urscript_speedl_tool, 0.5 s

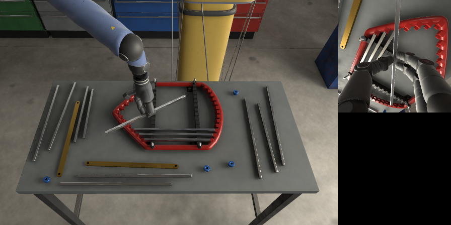R -87 922 672, 6 100 -8, -50 9 86, 4, tips 0 -13 175, 15 13 177, -15 13 178. Base. Camera 1881, 1 81 59, 100 -1 0

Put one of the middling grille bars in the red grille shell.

speedl(in_tool([-0.126, -0.090, 0.016, 0.08, 0.08, 0.70]), a=5)
rq_move(255)
set_thumb([0.000, 0.000, 0.000])
set_index([0.000, 0.000, 0.000])
set_middle([0.000, 0.000, 0.000])
set_base([0.000, 0.000, 0.000])
